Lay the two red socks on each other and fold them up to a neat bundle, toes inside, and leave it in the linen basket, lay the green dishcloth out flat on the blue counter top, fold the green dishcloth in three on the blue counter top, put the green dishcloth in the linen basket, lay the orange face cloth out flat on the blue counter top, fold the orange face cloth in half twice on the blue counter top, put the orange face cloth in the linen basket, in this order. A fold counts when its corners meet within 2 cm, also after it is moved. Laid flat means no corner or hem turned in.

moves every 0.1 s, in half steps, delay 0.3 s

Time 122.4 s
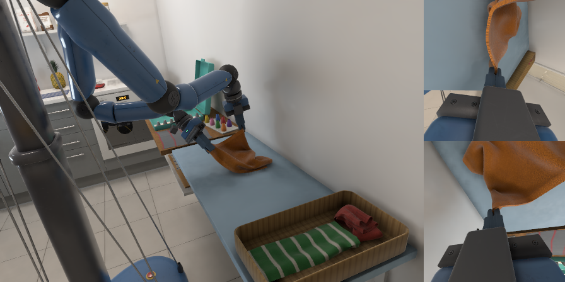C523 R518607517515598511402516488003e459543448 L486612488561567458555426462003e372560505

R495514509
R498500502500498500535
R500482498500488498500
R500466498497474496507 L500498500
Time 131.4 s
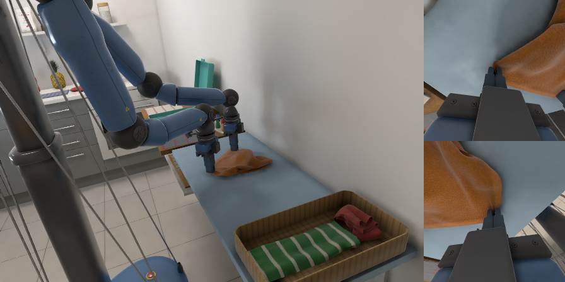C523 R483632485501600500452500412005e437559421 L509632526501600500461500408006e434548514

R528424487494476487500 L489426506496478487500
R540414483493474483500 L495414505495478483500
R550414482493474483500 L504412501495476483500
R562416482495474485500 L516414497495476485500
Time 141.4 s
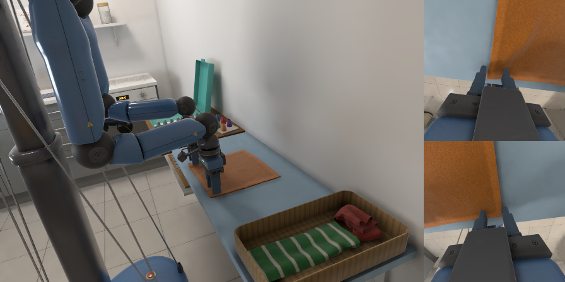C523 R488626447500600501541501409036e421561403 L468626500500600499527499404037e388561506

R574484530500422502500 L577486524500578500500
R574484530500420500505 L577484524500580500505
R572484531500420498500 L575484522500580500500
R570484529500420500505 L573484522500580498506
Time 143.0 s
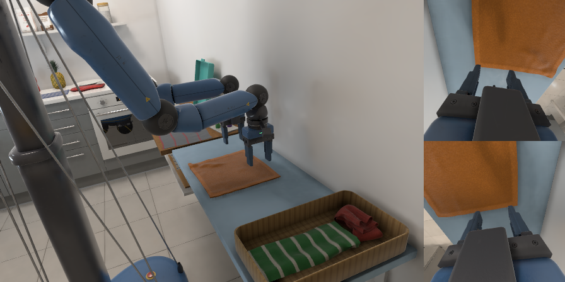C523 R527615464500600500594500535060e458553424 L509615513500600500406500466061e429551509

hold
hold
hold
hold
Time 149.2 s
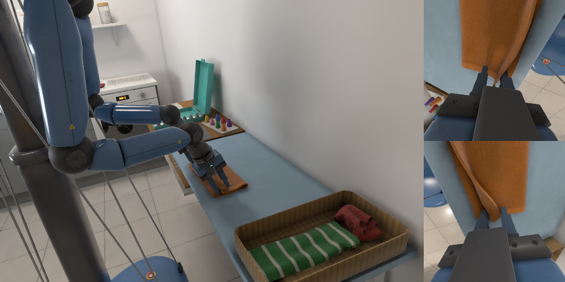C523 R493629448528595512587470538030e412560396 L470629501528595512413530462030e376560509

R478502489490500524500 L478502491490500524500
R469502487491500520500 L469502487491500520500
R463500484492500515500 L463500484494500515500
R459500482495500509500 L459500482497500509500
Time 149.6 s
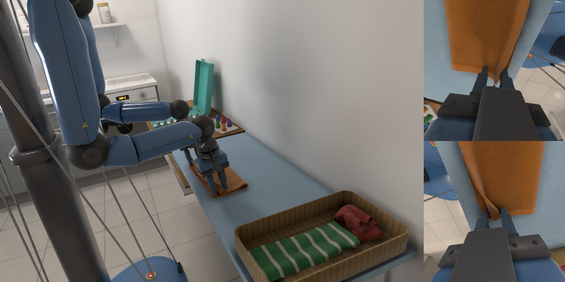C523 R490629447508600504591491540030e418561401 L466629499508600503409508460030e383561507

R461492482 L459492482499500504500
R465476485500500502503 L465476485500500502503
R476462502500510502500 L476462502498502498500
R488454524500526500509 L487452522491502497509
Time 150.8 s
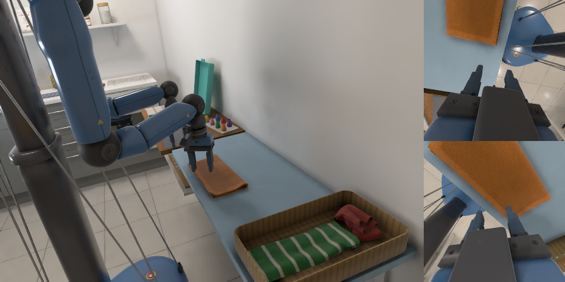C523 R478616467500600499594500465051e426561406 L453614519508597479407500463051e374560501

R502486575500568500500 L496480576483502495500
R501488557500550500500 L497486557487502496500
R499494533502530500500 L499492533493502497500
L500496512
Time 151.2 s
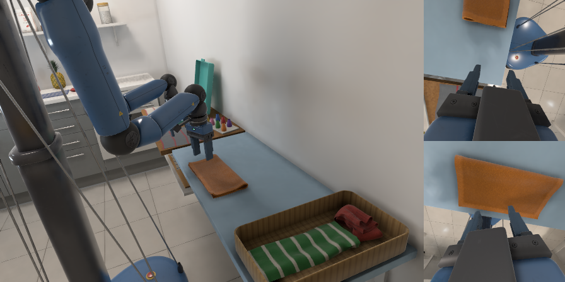C523 R478613485500600499560499420060e434560419 L452609538514592463406500465060e386561504

hold
R500498498
R500498500500500500500
hold
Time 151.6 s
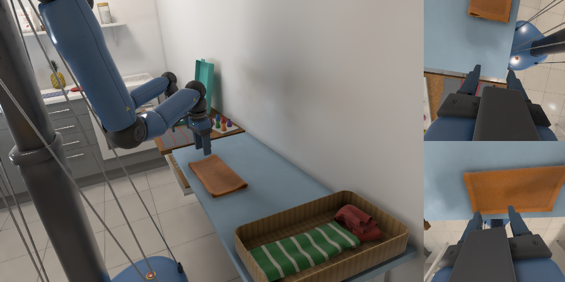C523 R478612489500600500549500413060e435559422 L452608542515591460406500466060e389561507

hold
hold
R498514511498502500496
R494528523496506499488
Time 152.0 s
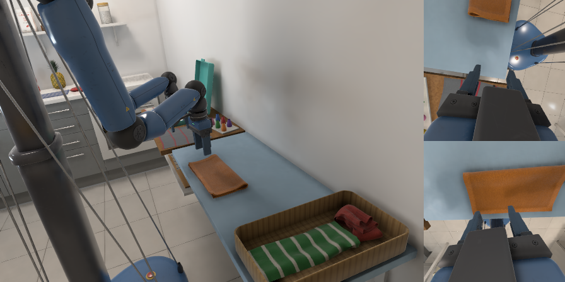C523 R478612489500600500549500413060e435559422 L452608542515591460406500466060e389561507

R492540538493508497500
R492550548493508495480
R490554550491508495500
R489552546491510495489
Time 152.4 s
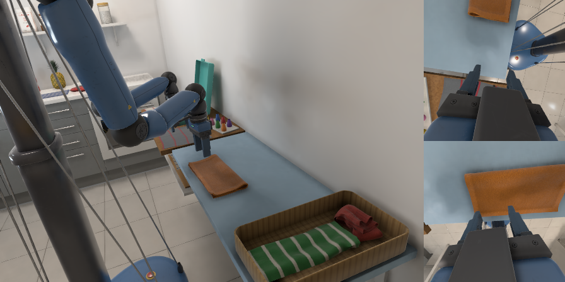C523 R477617494501600497545497411060e437558426 L452608542515591461406500466060e389561507

R493544534
R497538517500504498500
R499528506
R498518500500500500487
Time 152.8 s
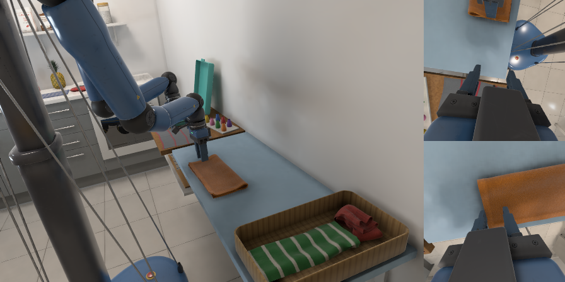C523 R475629504504599490540490409038e440554438 L452608542515591460406500466060e389561507

R500510498
R500510498500500502490
R501512494500500502490
R501512492502500502491
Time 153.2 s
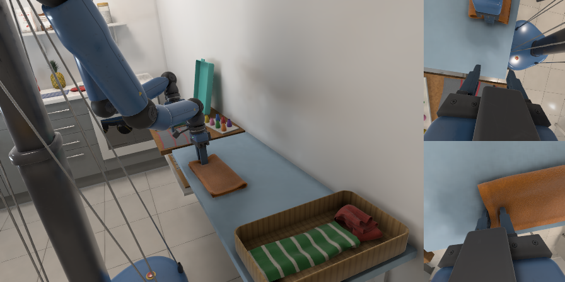C523 R475632504505599490539489408025e441553440 L452608542515591461406501466060e389561507

R502512488
R502512488502500502496
R502510488
R502510489
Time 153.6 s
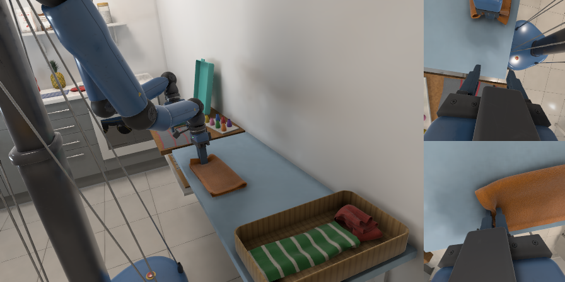C523 R476632503505599490538489408011e441553439 L452608542515591460406500466060e389561507

hold
hold
R503490483509500505500
R508466474518500509500
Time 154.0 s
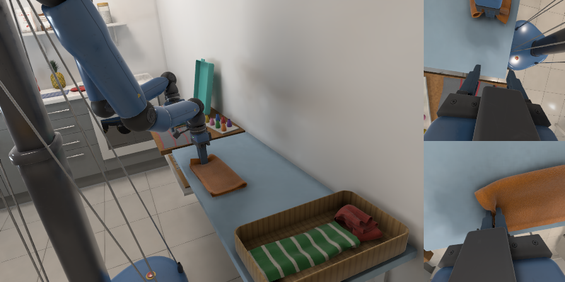C523 R476632503504600491538490408009e440554438 L452608542515591460406500466060e389561507

R516440461522498511500
R520420448522498509500 L500498498
R524422435520500509500
R528432426520500509500
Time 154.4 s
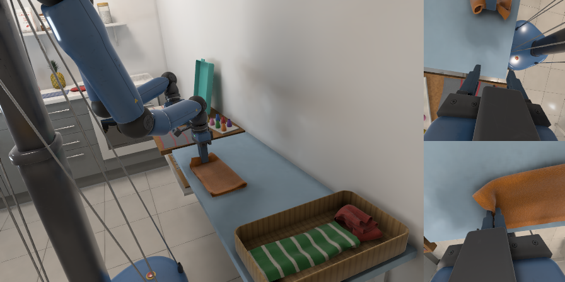C523 R478624498499600502539503408007e438558428 L452608542515591460406500466060e389561507

R533450418520500509500
R535466415522500509500
R530482426519500507500
R521494446513500506500
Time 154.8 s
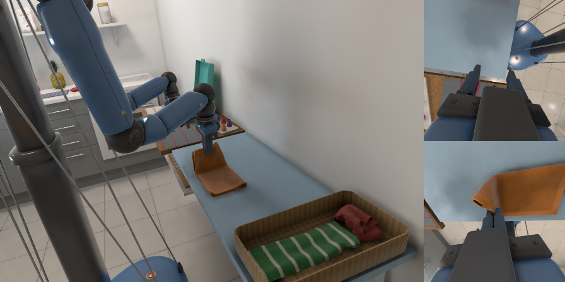C523 R484610482493598518538519410007e434560414 L452608542515591460406500466060e389561507

R510498472507500503500
R503498491
hold
hold
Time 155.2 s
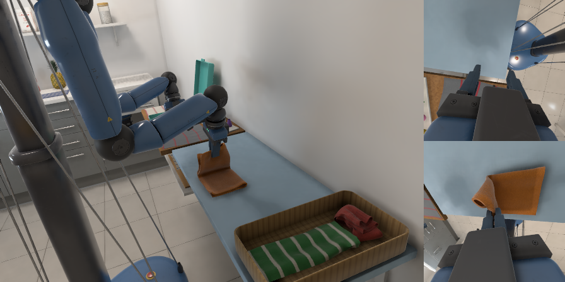C523 R489607470488595529537531412007e430561409 L452608542515591460406500466060e389561507

hold
R500500500
R502502498502500502500
R509508482507502503500
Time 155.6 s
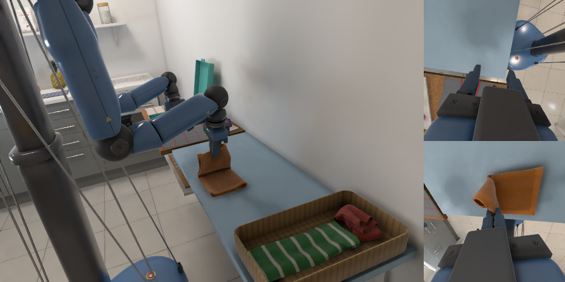C523 R489607470489595528537530412007e430561409 L452608542515591460406500466060e389561507

R517516467511504504500
R524532449513504506500
R527544441513504506500
R522552452509504503500
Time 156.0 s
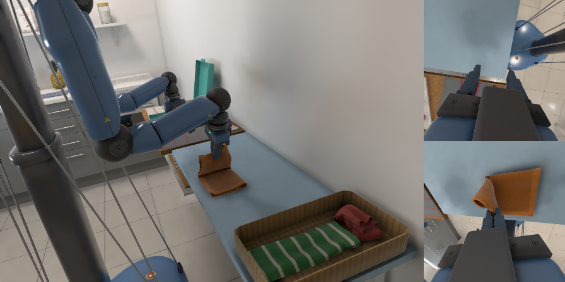C523 R491609467487594533535535413007e430561408 L452608542515591460406500466060e389561507

R515554467504502501508
R509548480
R506538489500500498530
R505524491493500497500
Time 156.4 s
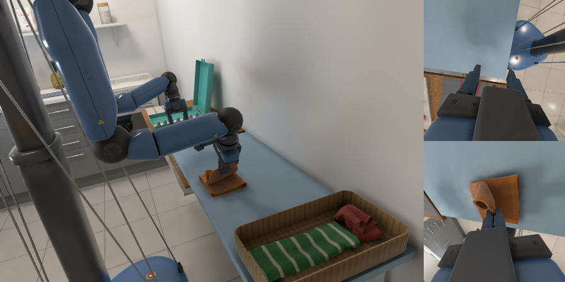C523 R496620456485591540532542415007e430561407 L452608542515591460406500466060e389561507

R503510491487500496524
R502504489478500491500
R504504487470500489500
R506504485466500487500
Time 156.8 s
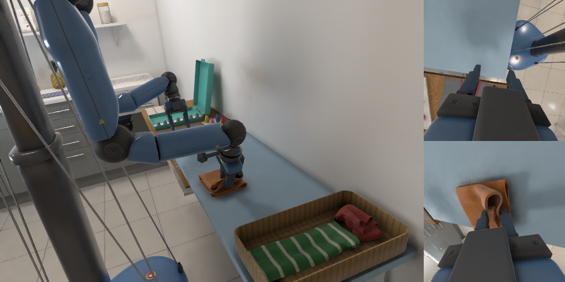C523 R497626454486592535533538413038e430561407 L452608542515591460406500466060e389561507

R507502481467500487500
R510502472472500488500
R513502466476500492500
R514500461485500494500
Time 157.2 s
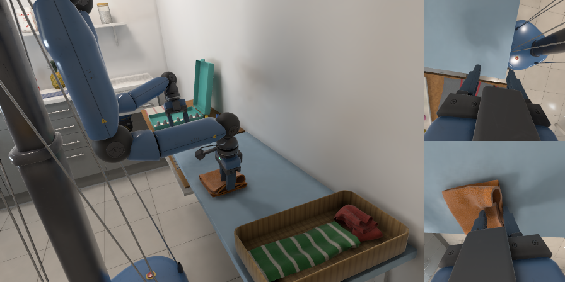C523 R498627451495599512535513407038e430561408 L452608542515591460406500466060e389561507

R514494459493500497500
R511476466498498500500
R505458479500492500510
R491458495500472500500
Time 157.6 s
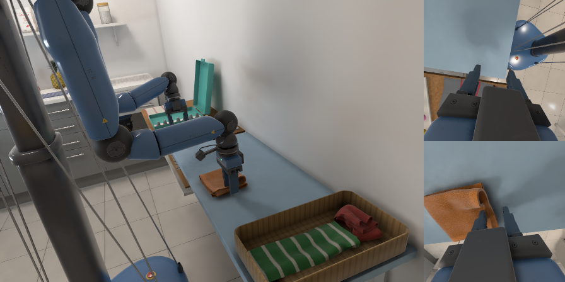C523 R501627442500600500535500406038e430561407 L452608542515591460406500466060e389561507

R479470508498448500522
R470484513498432500500
R466492516500424500517
R464496518500422500500
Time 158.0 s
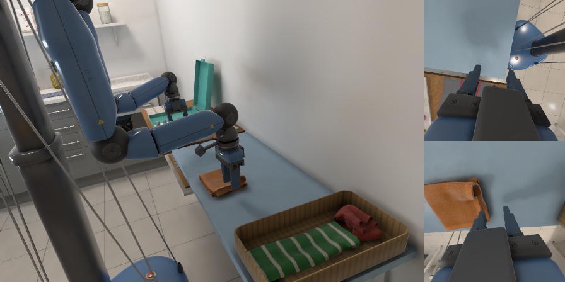C523 R500619440500600500555500416055e428561406 L452608542515591460406500466060e389561507

R464496518500420500512
R464494518500420502500
R464496516500424502506
R472496515500438500500
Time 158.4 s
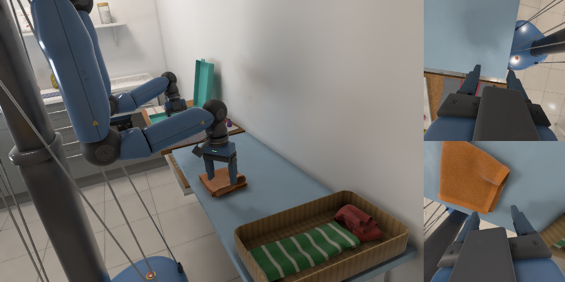C523 R492618444501600500592499462084e423561404 L452608542515591460406500466060e389561507

R482498511500456500500
R490498504500478500500
R498500500502494500500
R500500500
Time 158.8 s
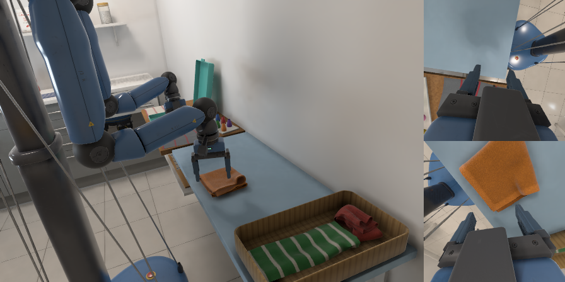C523 R486617447500600499600500509090e420561402 L452608542515591460406500466060e389561507

hold
hold
R507506493500490500475
R515514483500480500460
R521518478500474500460
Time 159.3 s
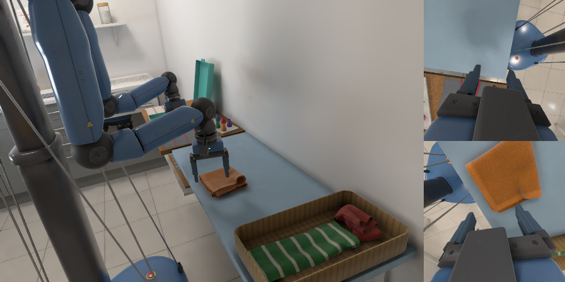C523 R486617447500600500599500511090e420561402 L452608542515591460406500466060e389561507

R522520476500472500460
R520522476498474500460
R517524481498478500460
R513526490500488500460
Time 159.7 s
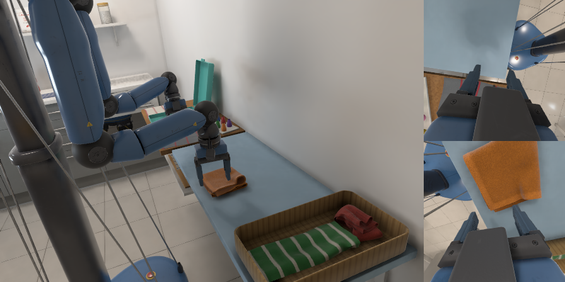C523 R489620444500600500596500527065e421561403 L452608542515591460406500466060e389561507

R507528495500496500461
R504528497
R502526500
R500524500
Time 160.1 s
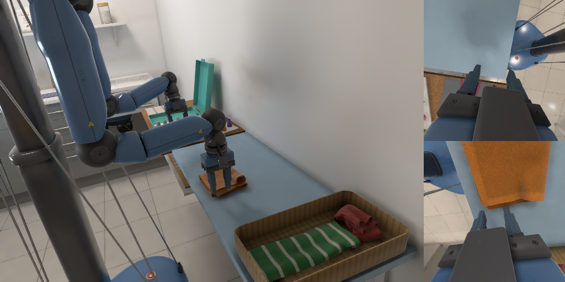C523 R493626440500600500592500539026e422561404 L452608542515591460406500466060e389561507

R500520500
R498514500
R496508501
R490506500
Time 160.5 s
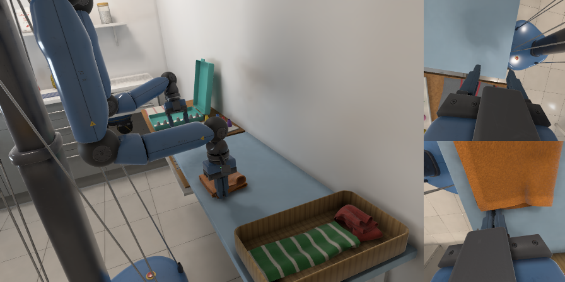C523 R493631440500600500592500539008e423561404 L452608542515591460406500466060e389561507

R484506499
R481506497
R483504497
R488498498
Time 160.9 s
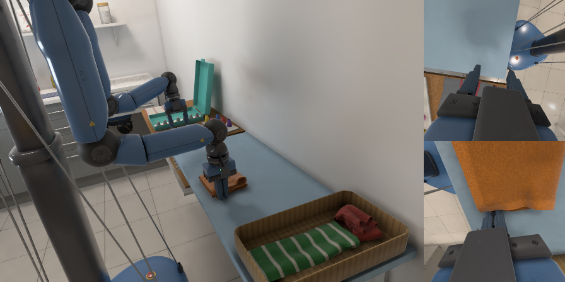C523 R492632440500600500592500539008e422561403 L452608542515591460406500466060e389561507

R491486497500502500506
R496470499500504500500
R499456504500506500540
R491452520500518500540
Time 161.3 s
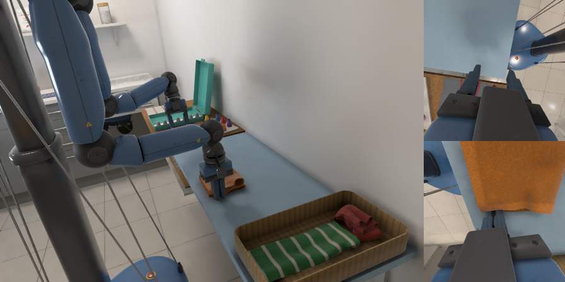C523 R490631440500600500592500539008e420561402 L452608542515591460406500466060e389561507

R483454533500532500540
R483460535500534502540
R486468529500528502540
R492484515500516500527
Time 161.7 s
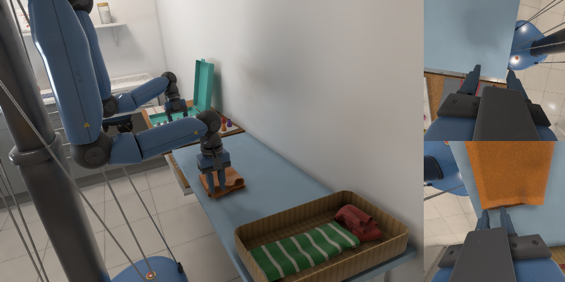C523 R488622443501600500596499529041e419561402 L452608542515591460406500466060e389561507

R497496505
R500500500
hold
hold
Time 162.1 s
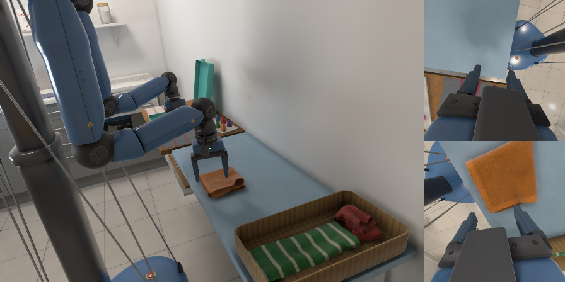C523 R486617448500600500599500512090e420561402 L452608542515591460406500466060e389561507

R506502499501522504494
R510504500499546506484
R514506500501564508500
R518508499502576510475
R520508499504582510500
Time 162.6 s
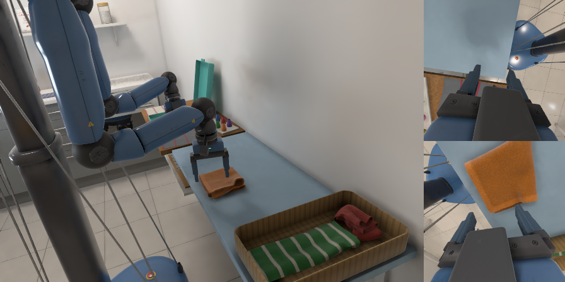C523 R487617448498600500600502500090e422561403 L452608542515591460406500466060e389561507

R520508499506582509490
R518508499508580509500
R516512499507578507500
R514524500509566507500
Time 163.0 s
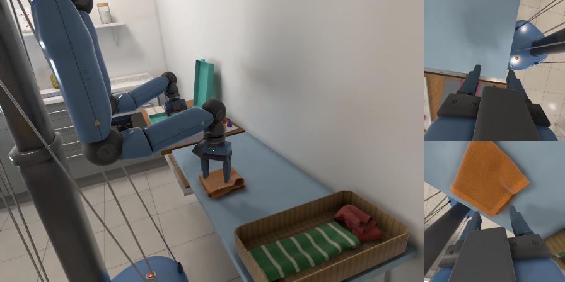C523 R490619448493600505584509446057e426561406 L452608542515591460406500466060e389561507

R510536500509550505500
R504540501507530503500
R502536500504514501497
R500528500
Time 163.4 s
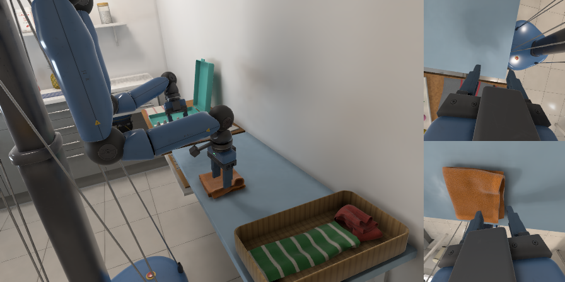C523 R494623448492598516543518412054e426561406 L452608542515591460406500466060e389561507

R500520500500500500492
R500510500500500498500
R500504500500500498495
R500504502502500500500
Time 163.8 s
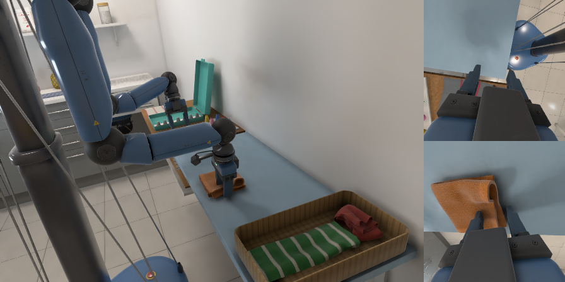C523 R494631448493598519533521408046e426561406 L452608542515591460406500466060e389561507

R498504502504500501495
R499502504505500503500
R499504504502500502496
R497502505496500499500
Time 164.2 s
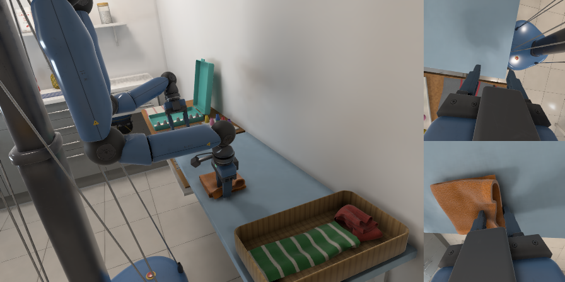C523 R494631448493598521533522408037e426561406 L452608542515591460406500466060e389561507

R497500505487500496494
R497500505478498491500
R498498502472498490490
R497498505476500492500
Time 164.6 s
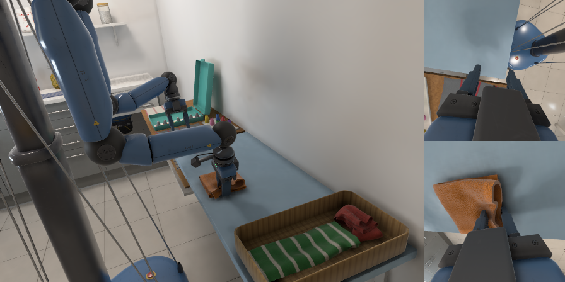C523 R494631449493598520533522408028e426561406 L452608542515591460406500466060e389561507

R499500504483500495492
R497502507489500498500
R495502509494500499494
R495502509496500499500
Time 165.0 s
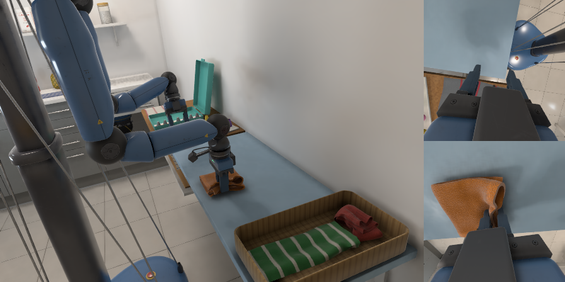C523 R494630450499600504534504406013e427561406 L452608542515591460406500466060e389561507

R495504509496500499500
R495504507496500499500
R497504505
R496502503
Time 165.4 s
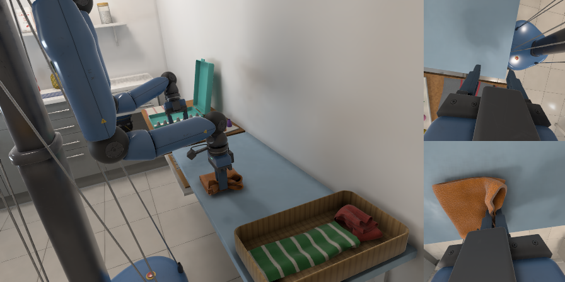C523 R493630452501600499534499406010e428561407 L452608542515591460406500466060e389561507

R498500500
hold
hold
hold
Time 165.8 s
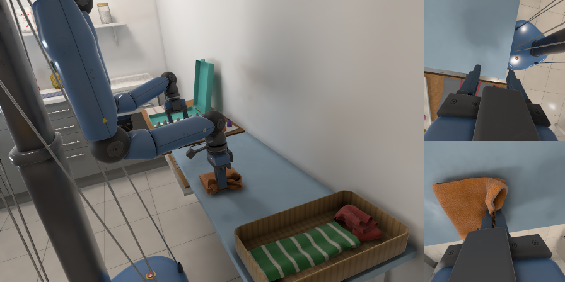C523 R493629453501600498534497406010e428561407 L452608542515591460406500466060e389561507

R498502500498498500510
hold
R498504500
hold
R500502498498500500508
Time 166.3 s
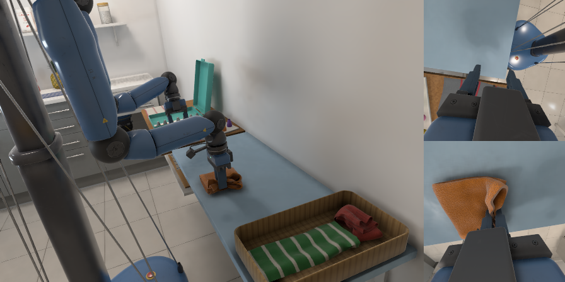C523 R493629453501600497534497406010e428561408 L452608542515591460406500466060e389561507

R501500496496500499500
R501502494493500497510
R502502489496500499500
R502502489
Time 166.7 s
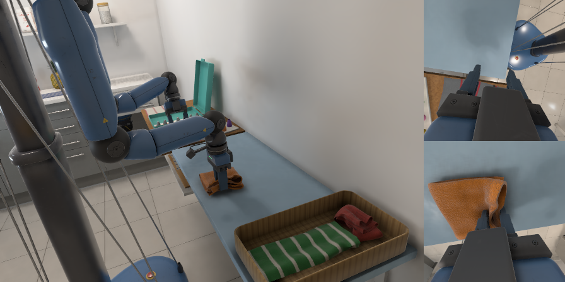C523 R493629452501600496534496406028e428561408 L452608542515591460406500466060e389561507

R502502488502500502497
R502502489
R501502492500500500496
hold
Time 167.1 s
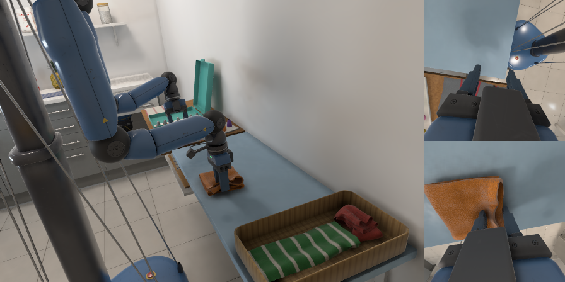C523 R494629451502600495534494406038e428561407 L452608542515591460406500466060e389561507

R500502498498498500503
hold
hold
R500502498500500500500
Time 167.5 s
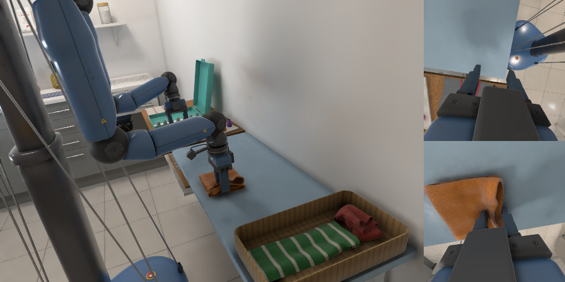C523 R494629450502600496534496406034e428561407 L452608542515591460406500466060e389561507

hold
hold
R500502498498500500492
hold
